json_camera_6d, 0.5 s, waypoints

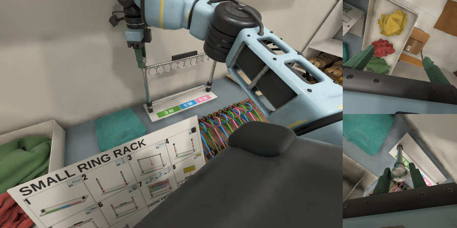R -116 -209 527, 0 68 73, 8 -73 68, 41. L -467 197 -79, 0 68 73, -80 44 -41, 110. Base. Head -37 47. Camera 538, 0 -68 -73
{"right": {"position": [-0.116, -0.209, 0.527], "rotation": [-0.996, -0.064, 0.054, 0.084, -0.727, 0.682], "gripper": 0.041}, "left": {"position": [-0.467, 0.197, -0.079], "rotation": [0.606, 0.583, -0.541, -0.795, 0.442, -0.415], "gripper": 0.110}, "base": [0.000, 0.000, 0.000], "head": [-0.651, 0.819]}

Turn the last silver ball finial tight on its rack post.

{"right": {"position": [-0.116, -0.209, 0.527], "rotation": [-0.538, 0.613, -0.578, -0.843, -0.395, 0.365], "gripper": 0.041}, "left": {"position": [-0.467, 0.197, -0.079], "rotation": [0.606, 0.583, -0.541, -0.795, 0.442, -0.415], "gripper": 0.110}, "base": [0.000, 0.000, 0.000], "head": [-0.651, 0.819]}
